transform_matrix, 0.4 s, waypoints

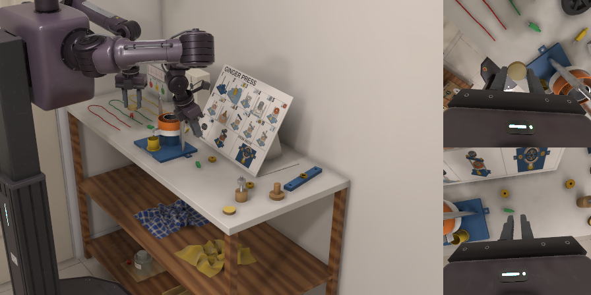R 433 -229 153, 34 -6 -94, -17 -99 0, 14. L 425 155 136, 0 0 -100, 64 -77 0, 40. Base. Camera -760 -1754 1040, 58 68 -44, 76 -65 0
right matrix: 0.925 -0.167 0.340 0.433 -0.156 -0.986 -0.059 -0.229 0.345 0.002 -0.938 0.153; gripper: 0.014
left matrix: 0.766 0.642 0.001 0.425 0.642 -0.766 0.000 0.155 0.001 0.000 -1.000 0.136; gripper: 0.040
base: 0.000 0.000 0.000

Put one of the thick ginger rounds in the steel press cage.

right matrix: 0.925 -0.167 0.341 0.433 -0.156 -0.986 -0.058 -0.230 0.346 0.001 -0.938 0.152
left matrix: 0.767 0.642 -0.002 0.430 0.642 -0.767 -0.001 0.060 -0.002 0.000 -1.000 0.165; gripper: 0.039
